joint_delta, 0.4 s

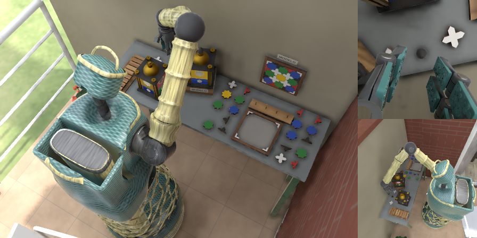R joints 140 0 38 102 -31 -50 83, 670 95 166, -1 0 -100, 50 86 -1, 40. Torso joints 617. Base. Camera -401 -694 1678, 40 29 -87, 49 -87 -6

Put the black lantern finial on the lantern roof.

R441470472476477549510500 T499 B500500500
